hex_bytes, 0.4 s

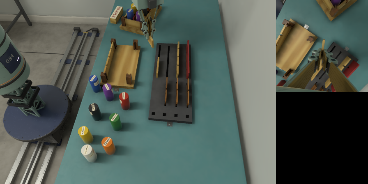R 16 664 810, 1 100 0, 94 -1 34, 5. Camera 775, -4 82 58, 100 5 0

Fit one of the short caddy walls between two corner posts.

8E56947BB7FD804468FFF
